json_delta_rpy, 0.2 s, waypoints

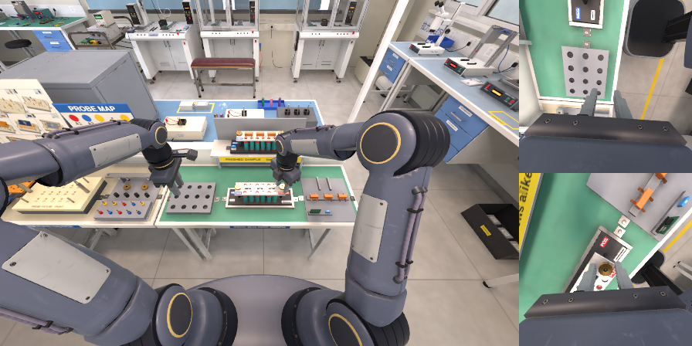R 486 -91 97, -1 0 -100, -79 -61 1, 34. L 418 273 186, 0 0 -100, -100 0 0, 30. Base. Head 0 50. Camera 50 1 699, 64 0 -77, 0 -100 0

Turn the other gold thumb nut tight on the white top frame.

{"right": {"position": {"x": 0.0, "y": 0.2, "z": 0.0}, "rotation": {"roll": 0.0, "pitch": 0.1, "yaw": 30.0}}, "left": {"position": {"x": 0.0, "y": 0.1, "z": 0.0}}}
